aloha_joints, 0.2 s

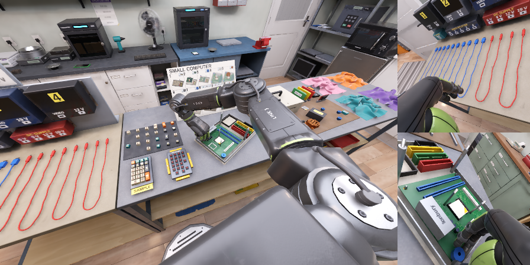R joints 88 27 -113 68 -81 104 3, 479 -260 38, 0 0 -100, -79 -61 0, 16, tips 15 26 125, 25 58 126, 7 57 127, -10 40 66, -21 39 60. L joints -11 66 40 129 55 -104 48, 349 470 219, 0 0 -100, -82 -57 0, 96, tips 15 12 123, 21 -106 124, 4 -106 125, -13 -107 122, -28 -104 102. Torso joints 464. Base. Head -28 48. Camera 92 -36 572, 59 -32 -74, -47 -88 0
[-0.199, 1.157, 0.705, 2.252, 0.953, -1.811, 0.832, 1.00, 0.015, 0.012, 0.123, 0.021, -0.106, 0.124, 0.004, -0.106, 0.125, -0.013, -0.107, 0.122, -0.028, -0.104, 0.102, 1.532, 0.468, -1.964, 1.194, -1.422, 1.821, 0.048, 0.17, 0.015, 0.026, 0.125, 0.025, 0.058, 0.126, 0.007, 0.057, 0.127, -0.010, 0.040, 0.066, -0.021, 0.039, 0.060, 0.464, 0.000, 0.000, 0.000, -0.490, 0.837]

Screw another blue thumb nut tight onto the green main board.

[-0.199, 1.159, 0.703, 2.251, 0.953, -1.809, 0.832, 1.00, 0.015, 0.012, 0.123, 0.021, -0.106, 0.124, 0.004, -0.106, 0.125, -0.013, -0.107, 0.122, -0.028, -0.104, 0.102, 1.495, 0.470, -1.909, 1.069, -1.305, 1.835, 0.227, 0.00, 0.016, 0.037, 0.123, 0.023, 0.054, 0.124, 0.006, 0.053, 0.124, -0.010, 0.040, 0.065, -0.021, 0.039, 0.059, 0.464, 0.000, 0.000, 0.000, -0.489, 0.837]
